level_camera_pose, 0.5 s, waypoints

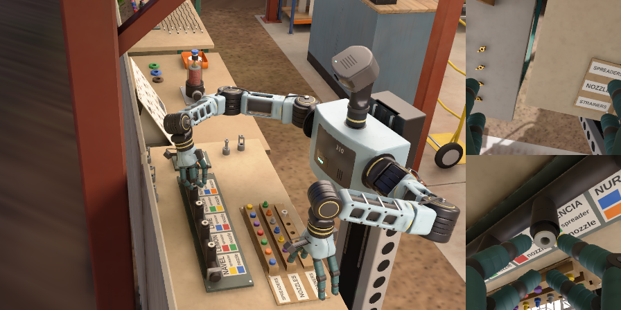R -66 1081 1514, 32 94 -14, 40 0 92, 22, tips 19 -18 130, 19 20 130, -19 10 128, -19 -10 128. L 235 950 977, 0 100 0, -45 0 89, 112, tips 19 66 131, 19 -66 131, -19 -66 131, -19 66 131. Base. Camera 2076, 2 54 84, 100 -5 0
R483770629532594486540500592022t500500500i500500500m500500500r500500500 L559738494500600500455500589112t500500500i500500500m500500500r500500500 B500500500

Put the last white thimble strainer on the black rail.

R499766627534593485540500592026t500497501i500501501m500511503r500489503
